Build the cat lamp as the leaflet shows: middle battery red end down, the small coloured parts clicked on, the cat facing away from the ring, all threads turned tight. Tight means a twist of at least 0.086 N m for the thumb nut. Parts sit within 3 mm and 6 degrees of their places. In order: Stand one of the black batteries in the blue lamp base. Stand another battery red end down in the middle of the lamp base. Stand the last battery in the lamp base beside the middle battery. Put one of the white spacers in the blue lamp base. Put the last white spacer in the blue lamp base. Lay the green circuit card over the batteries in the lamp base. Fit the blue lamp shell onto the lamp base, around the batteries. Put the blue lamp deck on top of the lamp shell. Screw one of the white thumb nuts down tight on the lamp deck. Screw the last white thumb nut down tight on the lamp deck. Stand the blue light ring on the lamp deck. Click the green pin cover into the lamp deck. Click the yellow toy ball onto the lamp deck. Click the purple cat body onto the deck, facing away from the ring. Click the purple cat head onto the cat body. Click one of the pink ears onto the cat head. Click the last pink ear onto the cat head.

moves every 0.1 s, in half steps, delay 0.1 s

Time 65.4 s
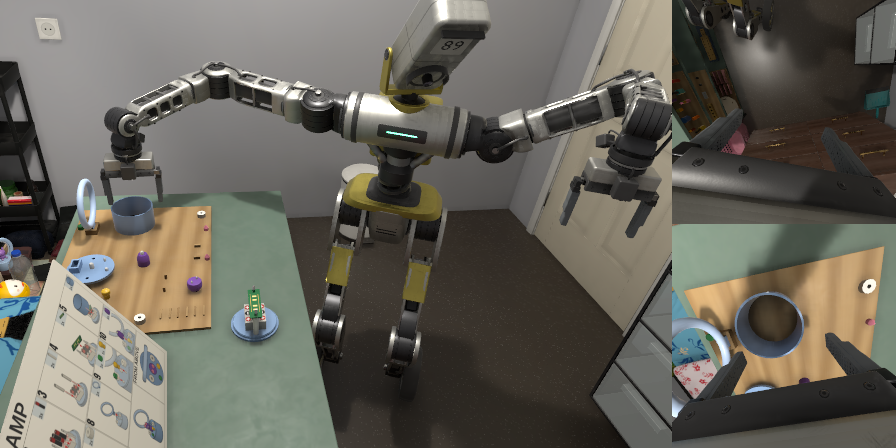C534 R380675523501600500597499525110e427609576 L632619441500600500598500479110e663572505

R482514516
R495514503
hold
R500502500
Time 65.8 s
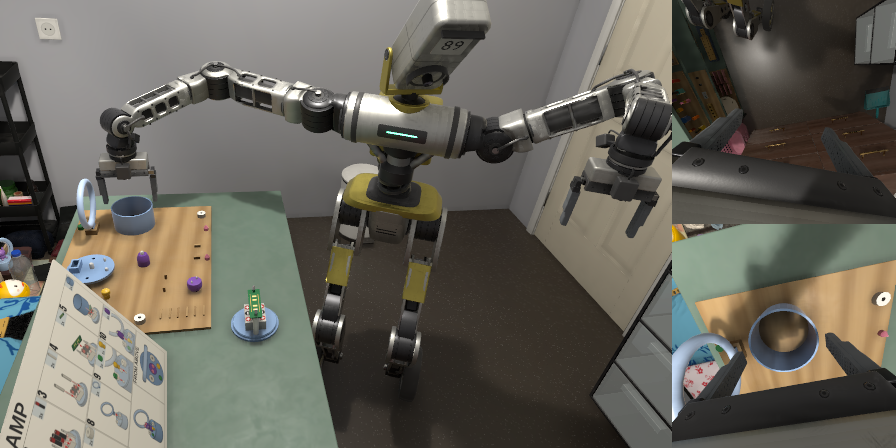C534 R376678526500600500597500525110e427609576 L632619441500600500598500479110e663572505

R500500500
hold
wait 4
R500512500
R499526498
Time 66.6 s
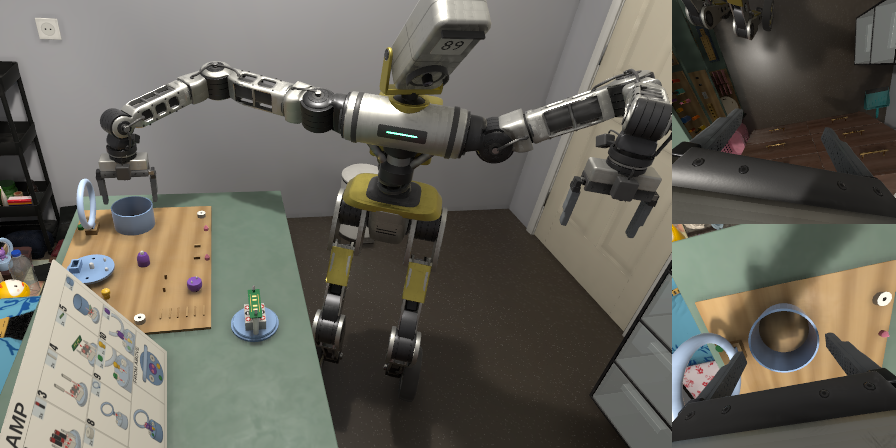C534 R376678526500600500597500525110e427609576 L632619441500600500598500479110e663572505

R499534498
R500536500
R501528502
R500518500
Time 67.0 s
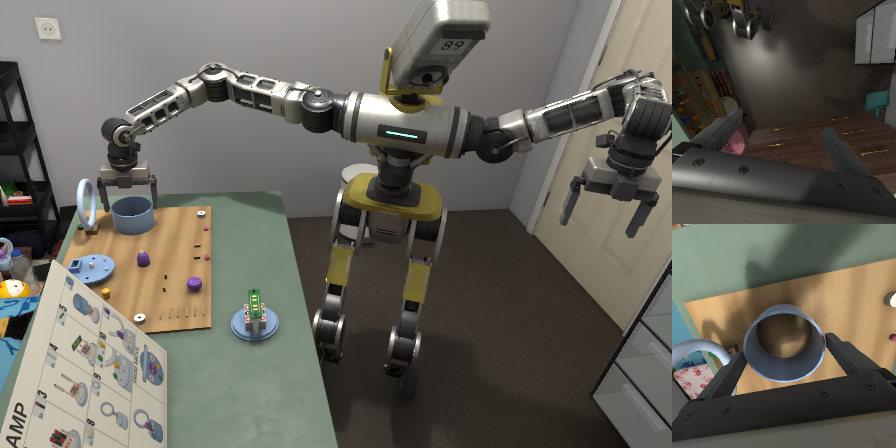C534 R376685526500600500597500525110e426610574 L632619441500600500598500479110e663572505

hold
R500502500
R500500500500500500460
R500500500500500500460
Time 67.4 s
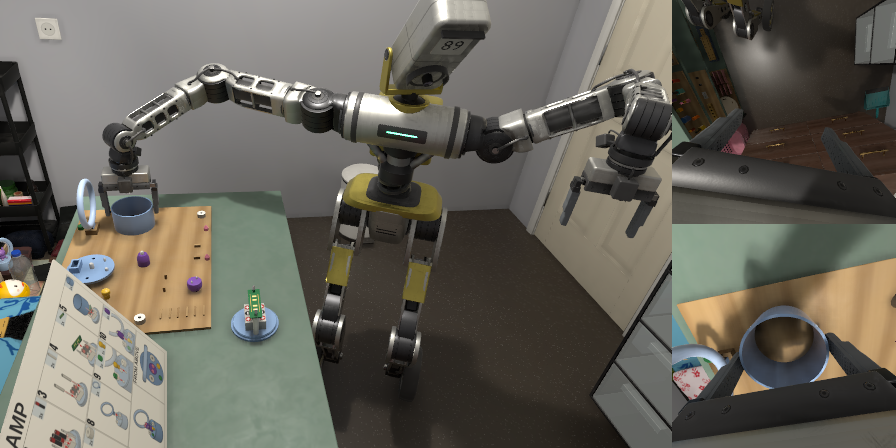C534 R376688526500600500597500525110e426610573 L632619441500600500598500479110e663572505

R500500500500500500460
R500500500500500500490
R500500500500500500490
R500500500500500500490
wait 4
R500492500
R503482498
R521474481
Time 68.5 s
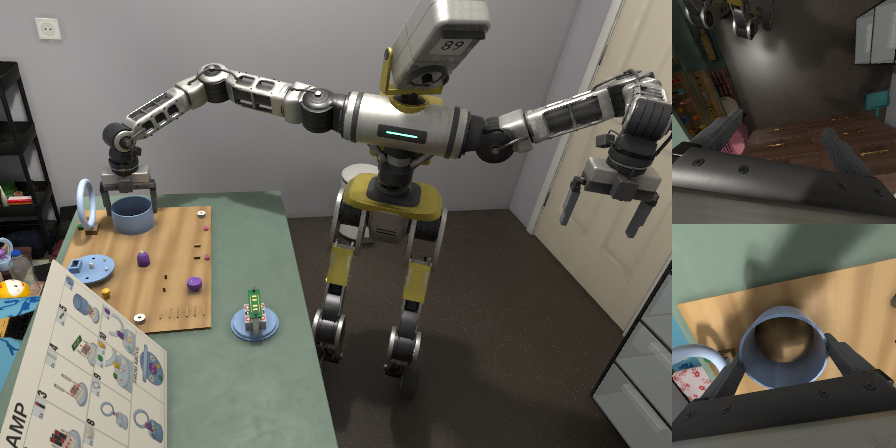C534 R376687526500600500597500525103e426610574 L632619441500600500598500479110e663572505

R541470464
R562468445
R580466432
R590468425500502500500
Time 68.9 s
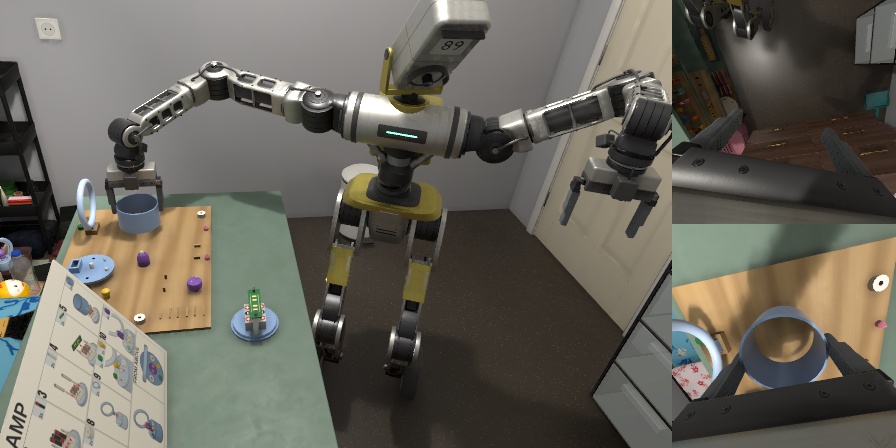C534 R385681518500600500597500525103e426609575 L632619441500600500598500479110e663572505

R590472422
R588474422
R588476422
R589476421499502498500
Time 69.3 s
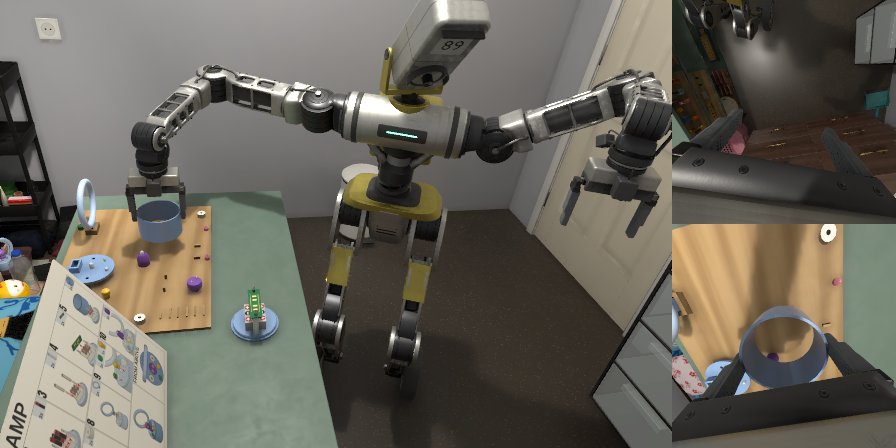C534 R405674502499600500597501524103e425610570 L632619441500600500598500479110e663572505

R589476421
R588478422
R588480422e492518417
R588482419e496510410
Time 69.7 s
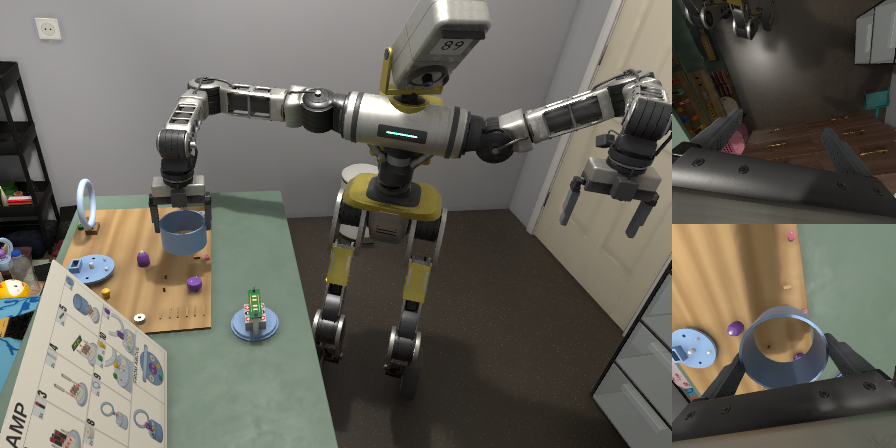C534 R424669484500600500597500523103e422615557 L632619441500600500598500479110e663572505

R588482419500502500500
R588484419
R588486419
R588488419
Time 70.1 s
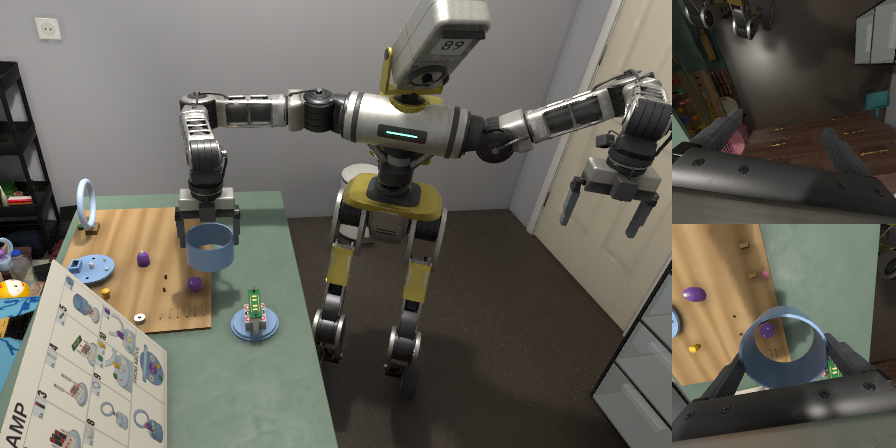C534 R444665466500600500598500522103e423617535 L632619441500600500598500479110e663572505

R586490420499502498500
R576496427
R565502439
R547512455
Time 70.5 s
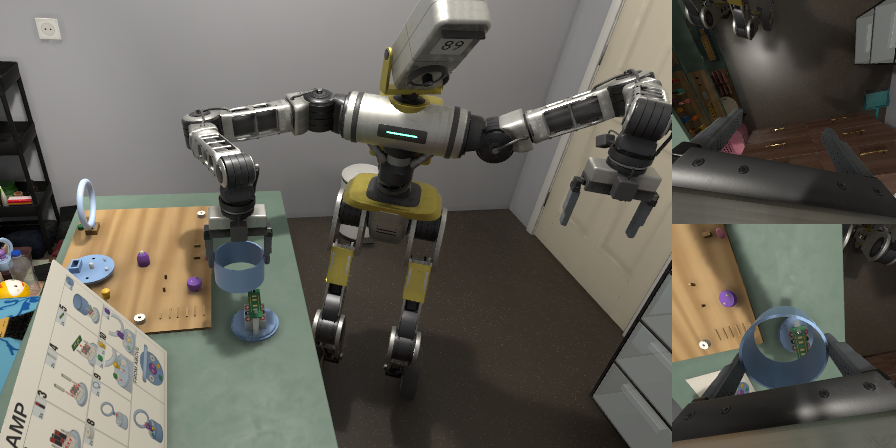C534 R463663449500600500598500521103e431619513 L632619441500600500598500479110e663572505

R530518469
R515520486500500500500
R502516496
hold
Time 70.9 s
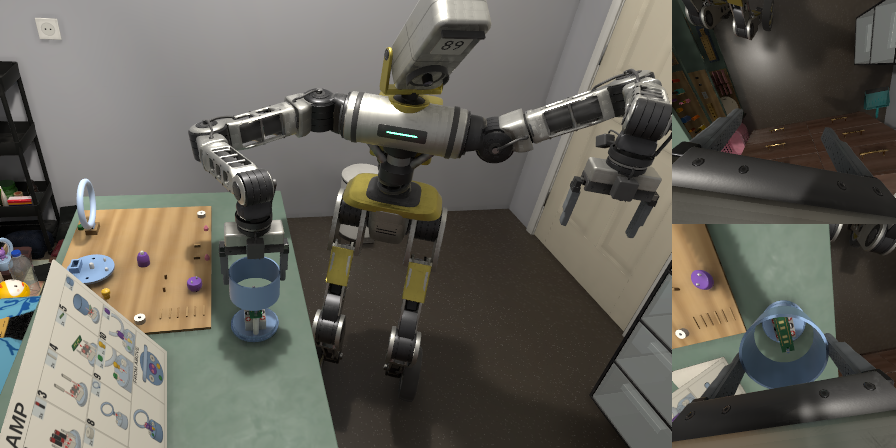C534 R470666442500600500598500521103e436621505 L632619441500600500598500479110e663572505

hold
hold
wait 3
R501504502
R501510502
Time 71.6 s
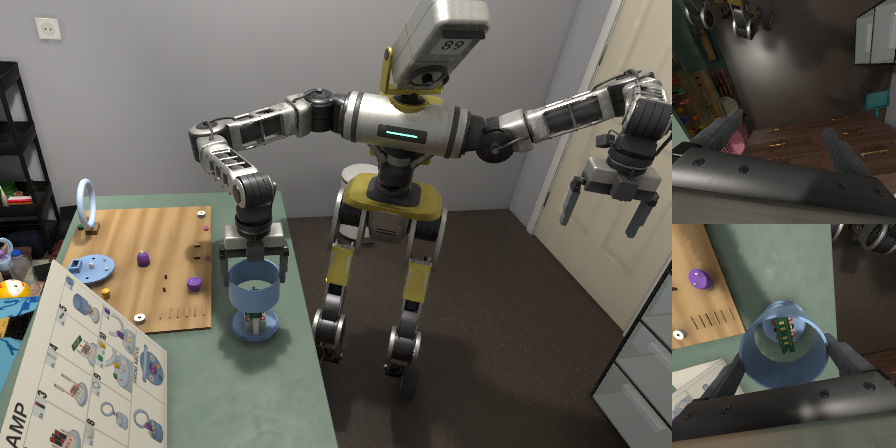C534 R470667442500600500598500521103e436621505 L632619441500600500598500479110e663572505

R500518500
R500526500
R502536499
R500542500
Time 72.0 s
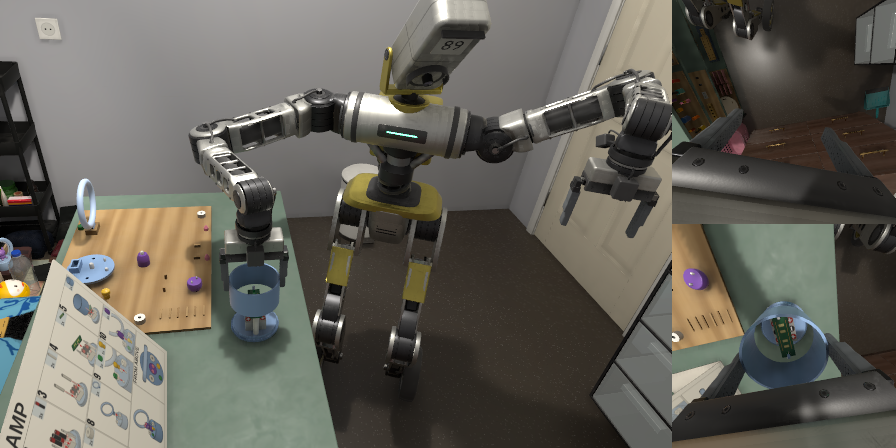C534 R470671442500600500598500521103e436623506 L632619441500600500598500479110e663572505

R500544500
R500544500
R500542500
R500540500
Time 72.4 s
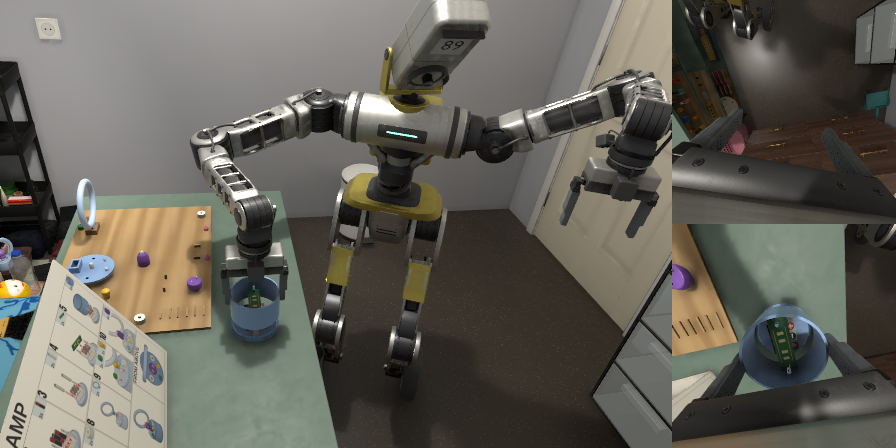C534 R470681442500600500598500521103e437627506 L632619441500600500598500479110e663572505

R500530500
R500518500
R500508500
hold
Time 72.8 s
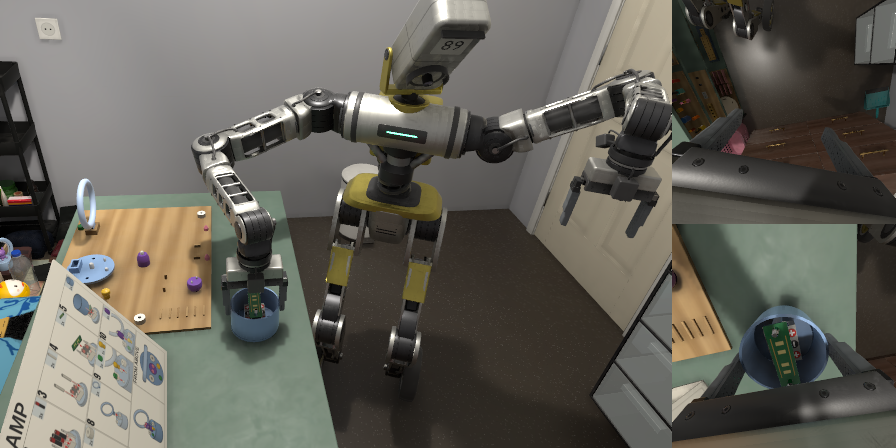C534 R470688442500600500598500521103e437629506 L632619441500600500598500479110e663572505

hold
R500504500500500500510
hold
hold
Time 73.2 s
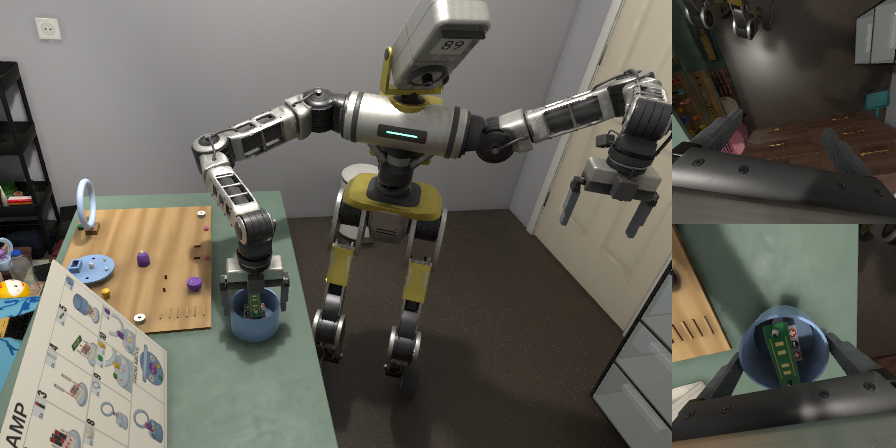C534 R470688442500600500598500521110e437629506 L632619441500600500598500479110e663572505

hold
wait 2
R500490500
R498478501
R495462503
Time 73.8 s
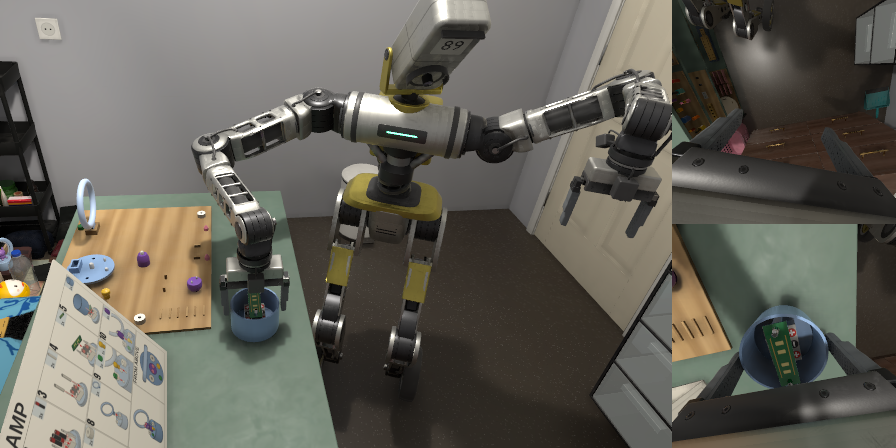C534 R470687442500600500598500521110e437629506 L632619441500600500598500479110e663572505

R484448505500502500500
R452446514498506501500
R416452526496510500500
R397464533493514500500
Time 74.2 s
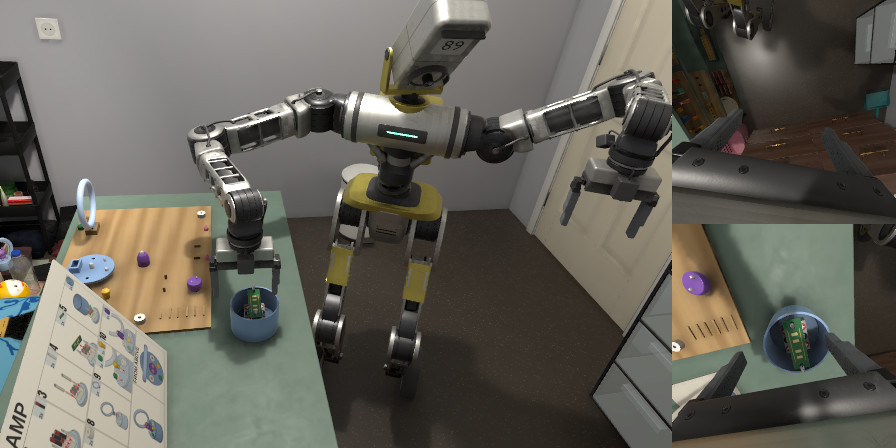C534 R463676444499600499598501518110e434625509 L632619441500600500598500479110e663572505

R391474535494514502500
R387486535494514502500
R385492536494516502500
R386498538496516500500
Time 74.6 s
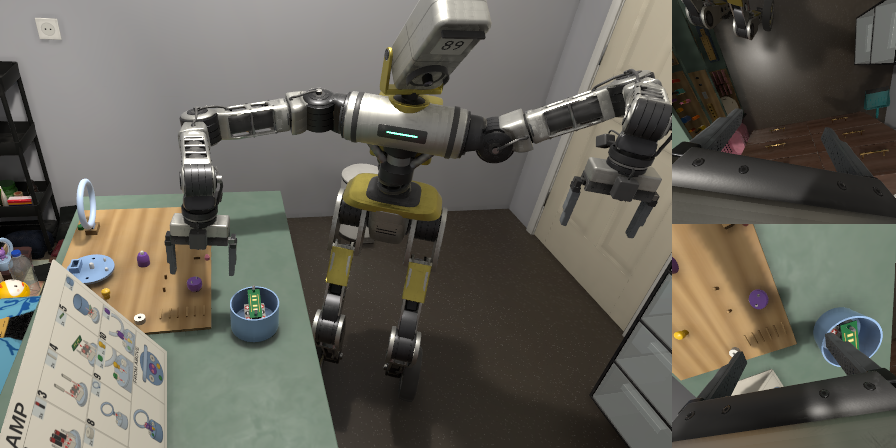C534 R438671452499600494600502507110e426621525 L632619441500600500598500479110e663572505

R387502535493516500500
R387508535493518500500
R387514535494518502500
R387518535494518502500e495490529
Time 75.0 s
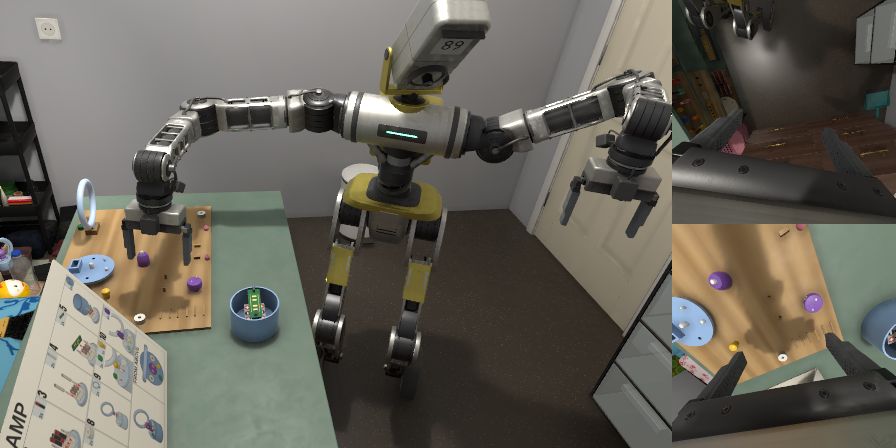C534 R413672460498599489600501493110e423620537 L632619441500600500598500479110e663572505

R387520535491518501500
R389522534491518501500
R392526532494518502500
R400526526494516502500
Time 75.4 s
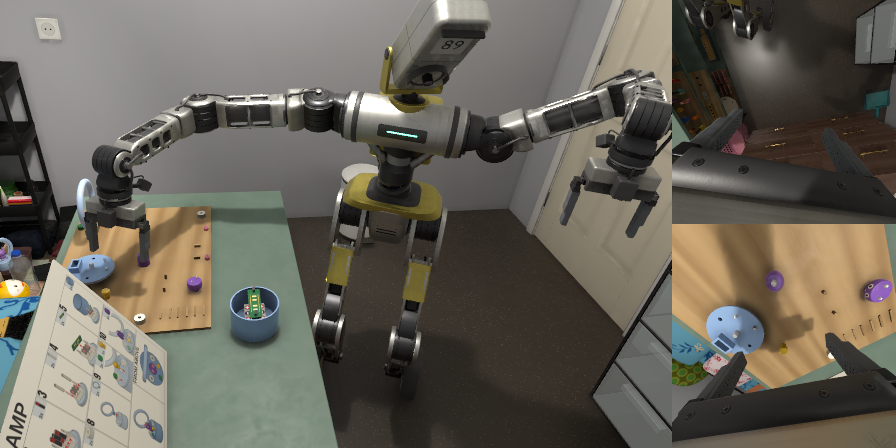C534 R388677468496599484598501480110e422619541 L632619441500600500598500479110e664572505

R414524522494514502500
R436522515496512500500
R458520508497508499500
R479518501
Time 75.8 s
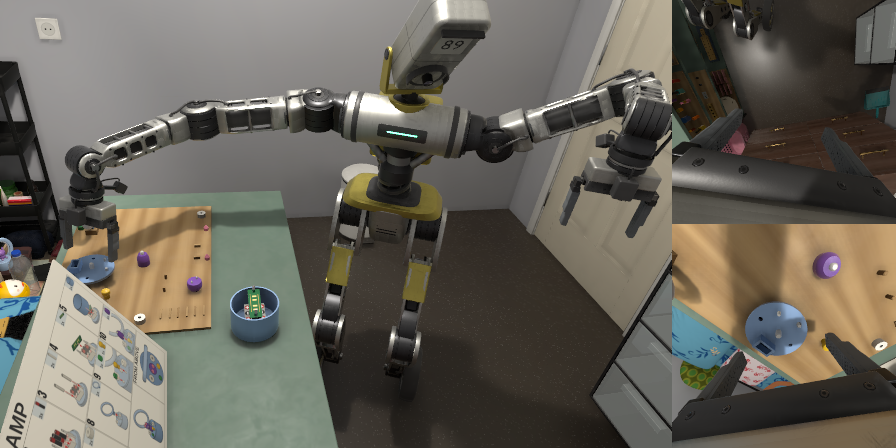C534 R371682472494598481595500470110e423621536 L632619441500600500598500479110e664572505

R494514499
R499508498
hold
hold
